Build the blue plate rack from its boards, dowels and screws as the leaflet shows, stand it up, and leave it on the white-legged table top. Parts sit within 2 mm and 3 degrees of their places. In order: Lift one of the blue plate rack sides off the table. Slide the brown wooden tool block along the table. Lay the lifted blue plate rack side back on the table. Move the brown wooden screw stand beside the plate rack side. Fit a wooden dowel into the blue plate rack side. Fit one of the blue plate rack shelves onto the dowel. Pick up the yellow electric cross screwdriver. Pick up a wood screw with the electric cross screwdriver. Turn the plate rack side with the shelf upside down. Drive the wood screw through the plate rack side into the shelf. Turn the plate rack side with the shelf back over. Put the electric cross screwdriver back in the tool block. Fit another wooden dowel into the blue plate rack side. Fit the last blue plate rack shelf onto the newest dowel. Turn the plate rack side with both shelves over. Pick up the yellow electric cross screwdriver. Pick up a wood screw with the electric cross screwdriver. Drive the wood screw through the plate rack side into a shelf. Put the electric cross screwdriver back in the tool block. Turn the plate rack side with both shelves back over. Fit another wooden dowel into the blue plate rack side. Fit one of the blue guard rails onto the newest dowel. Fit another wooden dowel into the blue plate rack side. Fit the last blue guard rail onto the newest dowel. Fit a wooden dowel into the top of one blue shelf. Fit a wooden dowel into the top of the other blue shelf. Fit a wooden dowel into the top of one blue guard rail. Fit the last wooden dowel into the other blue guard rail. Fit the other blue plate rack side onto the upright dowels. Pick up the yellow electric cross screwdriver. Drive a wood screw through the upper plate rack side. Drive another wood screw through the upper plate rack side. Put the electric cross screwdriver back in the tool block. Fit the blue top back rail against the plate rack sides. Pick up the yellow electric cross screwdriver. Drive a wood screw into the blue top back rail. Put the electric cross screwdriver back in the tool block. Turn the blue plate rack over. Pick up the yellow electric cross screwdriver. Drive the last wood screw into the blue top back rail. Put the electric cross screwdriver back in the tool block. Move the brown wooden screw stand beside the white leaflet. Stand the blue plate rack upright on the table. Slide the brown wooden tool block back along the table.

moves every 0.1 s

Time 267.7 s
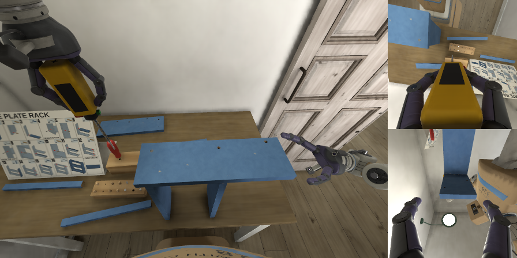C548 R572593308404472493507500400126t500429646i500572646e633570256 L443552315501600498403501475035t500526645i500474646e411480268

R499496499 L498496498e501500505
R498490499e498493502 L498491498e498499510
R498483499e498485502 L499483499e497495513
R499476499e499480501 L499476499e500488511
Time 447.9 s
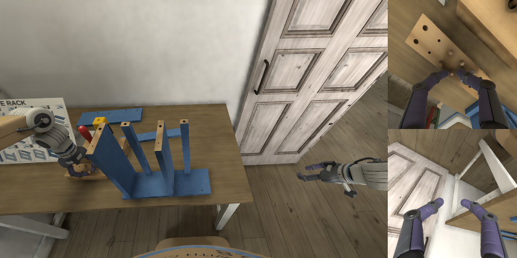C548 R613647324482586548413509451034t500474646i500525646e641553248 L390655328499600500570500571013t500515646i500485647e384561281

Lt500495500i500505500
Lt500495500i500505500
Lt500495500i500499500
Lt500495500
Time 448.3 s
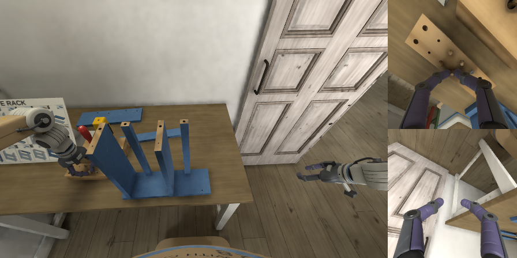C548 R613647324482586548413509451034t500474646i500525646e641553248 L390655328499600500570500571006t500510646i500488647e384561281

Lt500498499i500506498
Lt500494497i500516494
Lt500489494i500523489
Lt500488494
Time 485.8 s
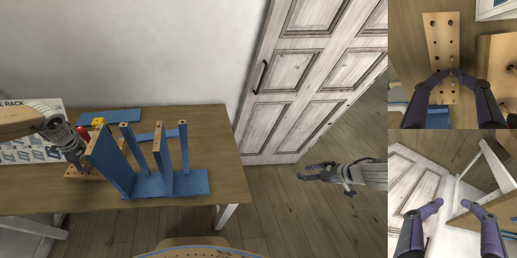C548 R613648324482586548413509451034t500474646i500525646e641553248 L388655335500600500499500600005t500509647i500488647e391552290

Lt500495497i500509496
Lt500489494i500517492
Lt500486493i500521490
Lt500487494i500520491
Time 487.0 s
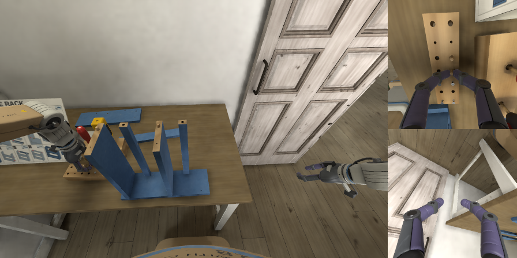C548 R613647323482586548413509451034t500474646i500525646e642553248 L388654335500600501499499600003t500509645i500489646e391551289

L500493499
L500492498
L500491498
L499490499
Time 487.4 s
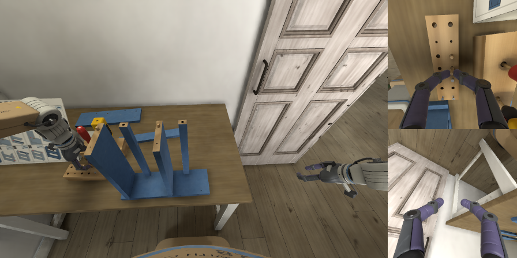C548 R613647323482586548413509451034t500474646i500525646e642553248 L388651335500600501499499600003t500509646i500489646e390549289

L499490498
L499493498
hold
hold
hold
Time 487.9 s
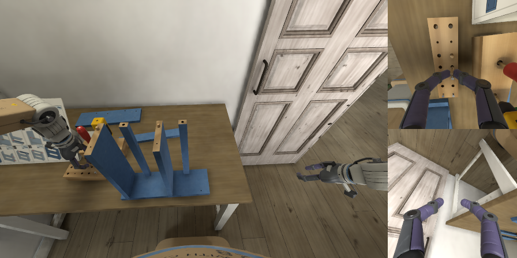C548 R613647323482586548413509451034t500474646i500525646e642553248 L388649335500600501499499600003t500509646i500489646e389547289

L500492498
L501484498
L505474497500502500500
L511465496499503500500
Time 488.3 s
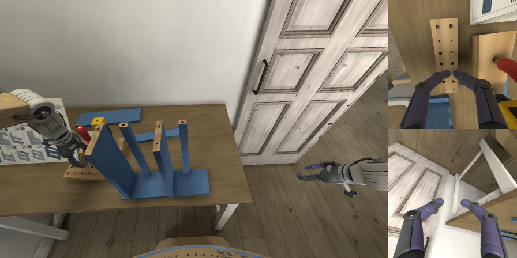C548 R613647323482586548413509451034t500474646i500525646e642553247 L389643335500600501500499600003t500509646i500489646e387543287

L516454495499505500500t500493497
L519446495500506500500t500492496i500511495
L520441495500507500500t500490496i500513495
L519440494499507500500t500489495i500515493
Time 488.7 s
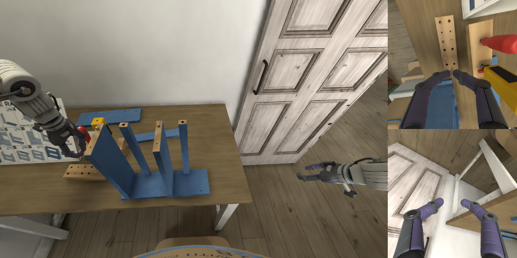C548 R613647323482586548413509451034t500474646i500525646e642553248 L397621333500600502508498600002t500509645i500490646e383529284

L518439494499507499500t500488494i500517492e507464497
L518440494499507499500t500487494i500519491e511461497
L521440494499508500500e517458497
L523443494499509500500e522457496
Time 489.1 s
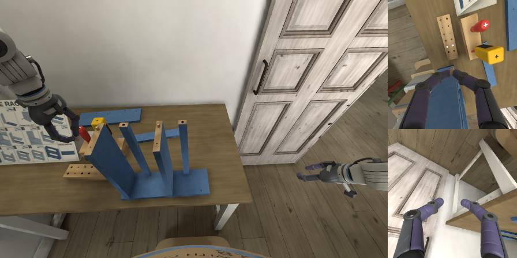C548 R613647324482586548413509451034t500474646i500525646e642553248 L405596331500600502519498598002t500508645i500489646e386512281

L529447494499509500500t500488494e526459496
L537452494499509499500e531463498
L546462494498509499500e533471502
L553472494499509500500e537476504
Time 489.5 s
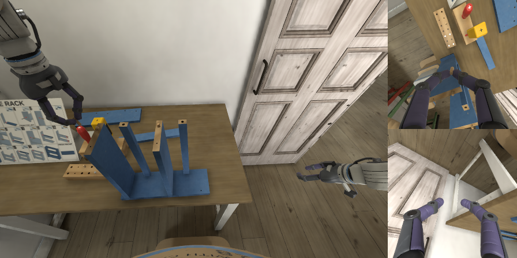C548 R613647324482586548413509451034t500474646i500525646e641553248 L418577329500600501531499595002t500508645i500489646e397497279

L558483495499509500500e538484508
L558492496499508499500e537493511
L551499497500505499500
L540503497500504499500
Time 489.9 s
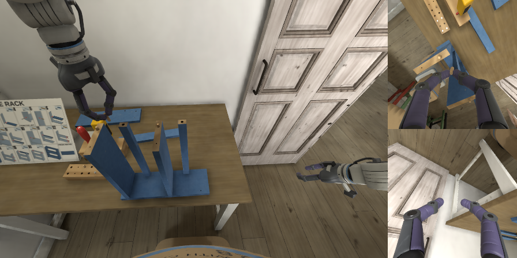C548 R613648324482586548413509451034t500474646i500525646e641553248 L445572328499600500543500590002t500508645i500489646e412492283

L522502498
Lt500492496i500513494
Lt500496498i500508497
L498499498
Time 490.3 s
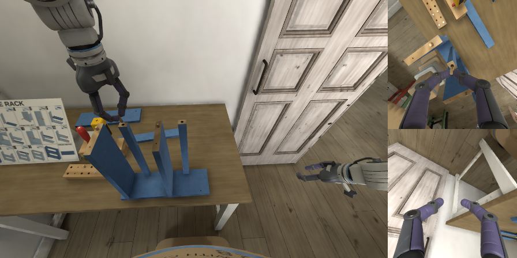C548 R613647324482586548413509451034t500474646i500525646e641553248 L451572328500600500544500590002t500508645i500489646e416492284

Lt500495498
Lt500494498
L499501499499500501500
L500505500498500504500
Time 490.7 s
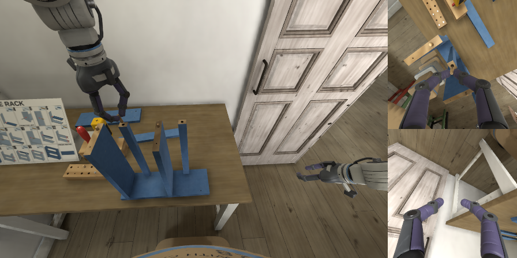C548 R613647324482586548413509451034t500474646i500525646e641553248 L451573328500600500544501590003t500509646i500489646e417493285

L500506500498500505500
L500505499
L499503498500500501500
L498502498
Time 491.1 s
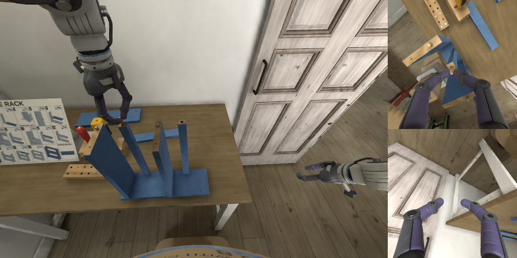C548 R613648323482586548413509451034t500474646i500525646e641553248 L451575328495600498544504590003t500509646i500489646e420494286

L498502499
L499503499
Lt500493497i500509496
Lt500492496i500511495
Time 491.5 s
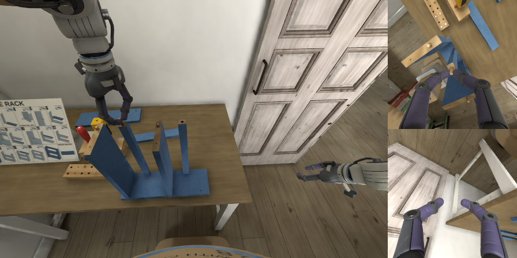C548 R613647324482586548413509451034t500474646i500525646e641553248 L451576328495600498544505590002t500508645i500489646e420494287

Lt500491496i500513495
Lt500490495i500515493
Lt500489495i500517492
Lt500494498i500509497
L499499498t500501500i500500501
Lt500502500i500498500
Lt500504500i500496500
L498499499t500512500i500489500
Lt500519500i500483500
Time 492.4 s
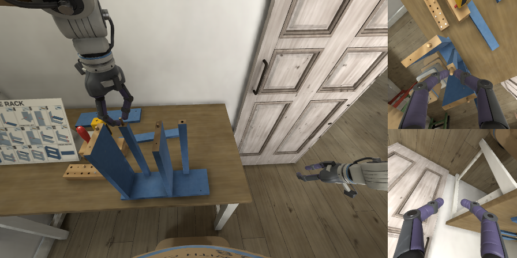C548 R613647324482586548413509451034t500474646i500525646e641553248 L451576328495600498544505590013t500514646i500484646e420494287

L499502498500500499500t500515500i500488500
L499510498501500498500t500507500
L497516498502500497500i500498500
L496518498502500497500
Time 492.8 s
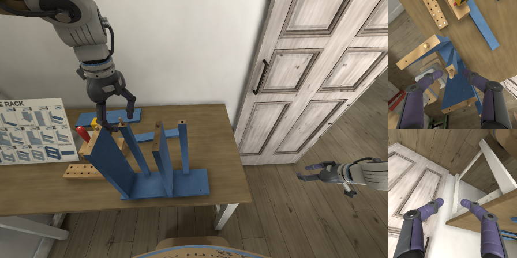C548 R613647324482586548413509451034t500474646i500525646e641553248 L451580328497600499544502590039t500528646i500473646e417496288

L497520498501501497500
L499523498501501498500
L499526498
L499528498
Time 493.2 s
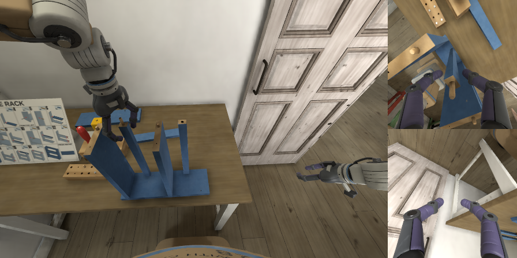C548 R613647324482586548413509451034t500474646i500525646e641553248 L451589328500600500545500589039t500528646i500472646e413502291

L499526499
L499521499
L499515498
L498512498
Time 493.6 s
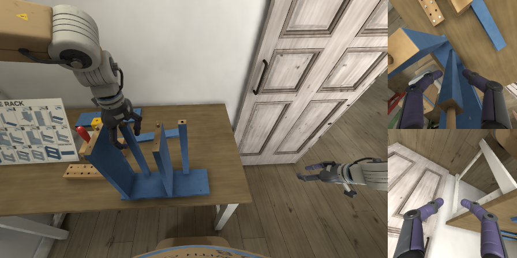C548 R613647324482586548413509451034t500474646i500525646e641553248 L451600328500600500545500589039t500528646i500472646e413508293

L498514498
L498516498
L497518498
L497521498e504510505
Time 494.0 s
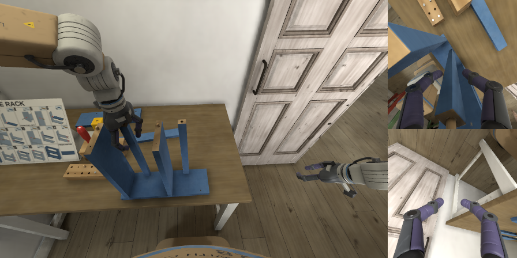C548 R613648324482586548413509451034t500474646i500525646e641554249 L451602329500600501545499589039t500528646i500472646e412510295

L497520497
L497517497
L498499500500500500500t500501500
hold
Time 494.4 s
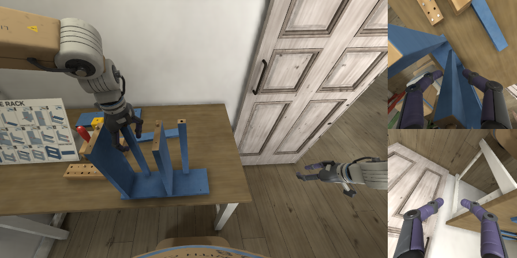C548 R612647324482586548413509451034t500474646i500525646e641554249 L450603329500600501545499589039t500528646i500472646e413509295

hold
hold
hold
L499499498
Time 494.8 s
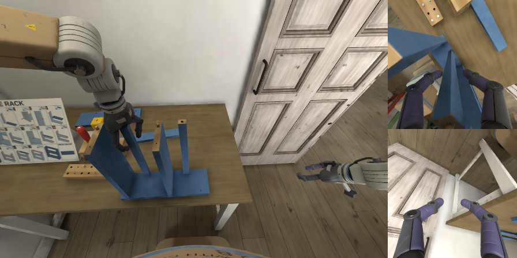C548 R613647324482586548413509451034t500474646i500525646e641553248 L451603329500600501545499589040t500529646i500472646e413509294

R499499499
L499490498
L499478498
L499474498500494500500
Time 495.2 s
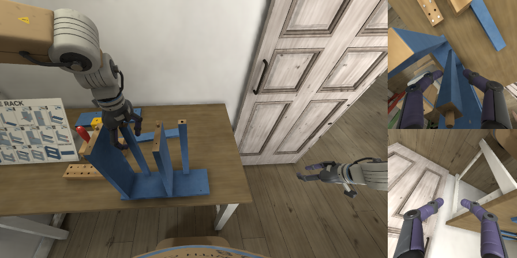C548 R613647323482586548413509451034t500474646i500525646e641553247 L451601328500600501545499589040t500529646i500472646e413507293

L499478498499486500500
L499483498499481500500
L499485497499479500500
L498486497499477500500
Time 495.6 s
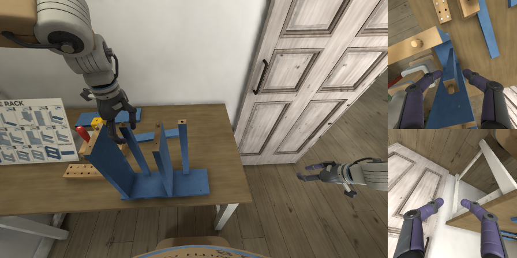C548 R613647323482586548413509451034t500474646i500525646e641553248 L451591328500600500521500598040t500529646i500472646e413504291

L498486497499477500500
L499490498500484500500
L500495498500493500500
hold
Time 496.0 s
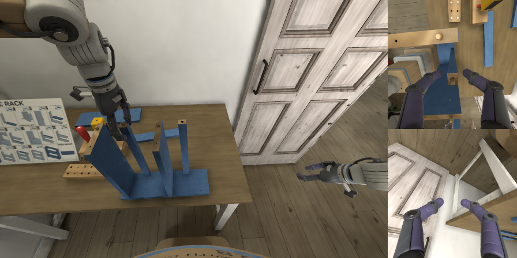C548 R613647323482586548413509451034t500474646i500525646e641553248 L451587328500600500497500600040t500529646i500472646e412503290

hold
hold
hold
Lt500496500i500505500
hold
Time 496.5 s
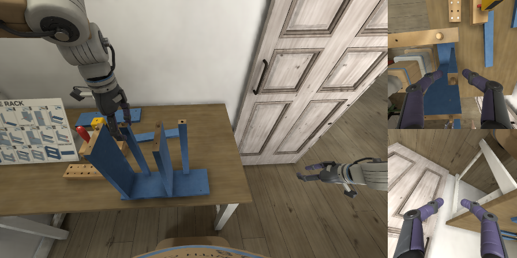C548 R613647323482586548413509451034t500474646i500525646e641553248 L451587328500600500498500600036t500527646i500474646e412503290

Lt500496500
Lt500496500i500505500
Lt500496500i500505500
Lt500496500i500505500
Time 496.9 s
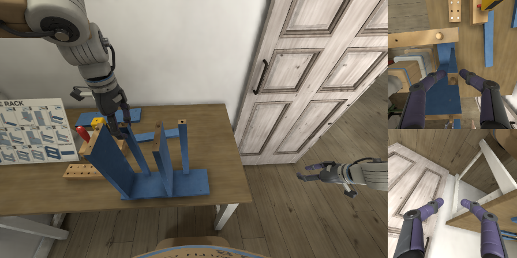C548 R613647323482586548413509451034t500474646i500525646e641553248 L451587328500600500498500600027t500523646i500479646e412503290

Lt500496500i500505500
L498499499t500496500i500505500
Lt500496500i500505500
Lt500496500i500505500
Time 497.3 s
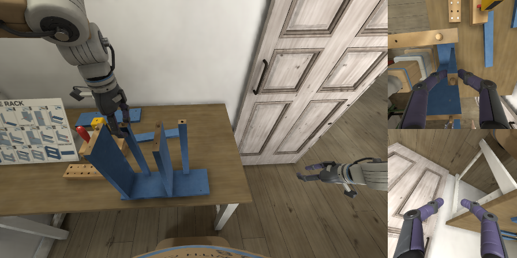C548 R613647323482586548413509451034t500474646i500525646e641553248 L451587328500600500498500600016t500517646i500485647e412503290

Lt500499500i500502499
Lt500488495i500519491
Lt500477488i500534480
Lt500471483i500541472
hold
Lt500472484i500541472
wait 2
